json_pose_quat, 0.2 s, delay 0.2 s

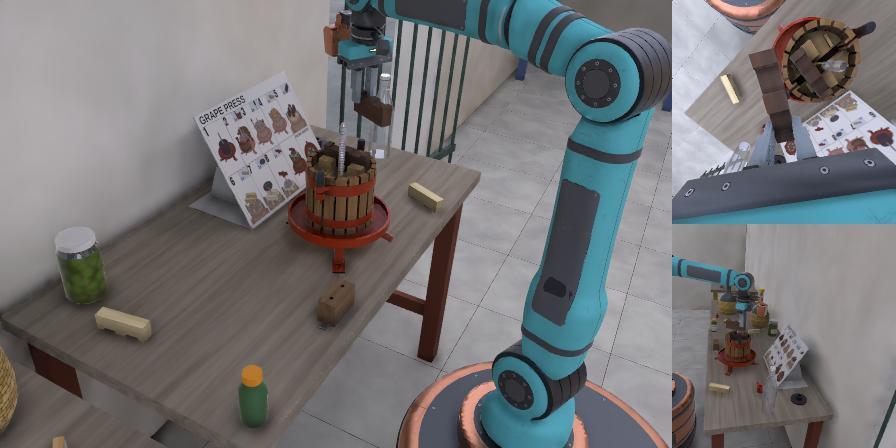R 623 -37 315, 1 -1 -100, 15 99 0, 23. Camera -298 899 837, 61 -58 -55, -67 -74 4
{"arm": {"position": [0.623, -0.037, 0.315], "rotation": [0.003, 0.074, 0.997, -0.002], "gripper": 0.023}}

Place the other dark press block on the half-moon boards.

{"arm": {"position": [0.606, 0.068, 0.347], "rotation": [0.001, -0.074, 0.997, -0.002], "gripper": 0.000}}
